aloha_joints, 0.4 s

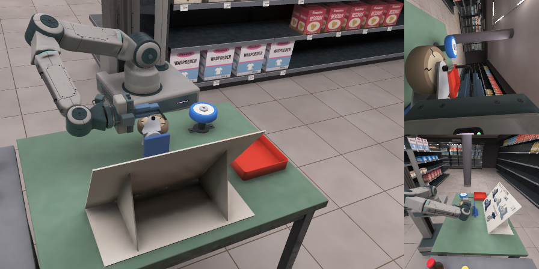R joints -90 -69 -111 103 22 80 -24, 444 -149 160, 11 99 -1, 1 1 100, 6. Torso joints 440. Base. Camera 1297 -613 773, -64 50 -58, 55 83 10
[-1.564, -1.201, -1.940, 1.790, 0.379, 1.396, -0.419, 0.05, 0.440, 0.000, 0.000, 0.000]

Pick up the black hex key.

[-1.569, -1.222, -1.950, 1.788, 0.365, 1.391, -0.435, 0.00, 0.440, 0.000, 0.000, 0.000]
